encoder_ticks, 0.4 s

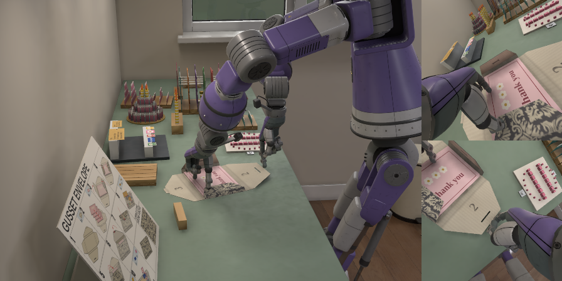R joints 77 20 -115 110 55 -69 151, 245 24 61, -40 46 -79, 51 -60 -61, 0, tips 33 78 94, 26 109 122, 5 40 64, -10 38 59. L joints 90 33 -137 81 -5 -5 97, 457 139 22, -1 1 -100, -68 74 2, 45, tips 16 -6 124, 15 -88 126, 6 -44 74, -10 -40 66. Torso joints 520. Base. Camera 104 1533 730, 21 -90 -37, -97 -22 -1
2928,2278,738,3301,2676,1263,3764,0,33,78,94,26,109,122,5,40,64,-10,38,59,3067,2421,490,2969,1990,1994,3147,45,16,-6,124,15,-88,126,6,-44,74,-10,-40,66,520,0,0,2048

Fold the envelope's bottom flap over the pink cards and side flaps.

2987,2270,769,3330,2741,1233,3760,0,33,78,95,29,110,121,5,40,64,-10,38,59,3048,2426,507,2958,1979,1999,3141,48,16,-5,125,15,-90,126,6,-44,75,-10,-40,66,519,0,0,2048
